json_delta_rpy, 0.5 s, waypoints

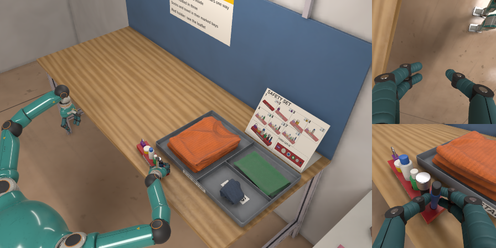R 703 -159 77, 75 40 -53, 51 -86 7, 9, tips 0 -12 144, 12 13 146, -12 14 146. L 580 364 181, 0 0 -100, -99 -11 0, 42, tips 0 30 146, 12 -29 147, -12 -29 147. Base. Camera -196 -975 1488, 59 43 -68, 58 -81 -1

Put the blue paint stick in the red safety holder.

{"right": {"position": {"x": 1.4, "y": 1.1, "z": -0.3}, "rotation": {"roll": -1.1, "pitch": 1.8, "yaw": 0.0}, "grip": 0.00, "thumb": {"thumb_x": 0.0, "thumb_y": 14.2, "thumb_z": -6.6}, "index": {"index_x": 0.0, "index_y": -10.4, "index_z": -3.9}, "middle": {"middle_x": 0.0, "middle_y": -12.7, "middle_z": -5.2}}, "left": {"thumb": {"thumb_x": 0.0, "thumb_y": -0.5, "thumb_z": -0.1}, "index": {"index_x": 0.0, "index_y": 0.4, "index_z": -0.1}, "middle": {"middle_x": 0.0, "middle_y": -0.2, "middle_z": 0.0}}}
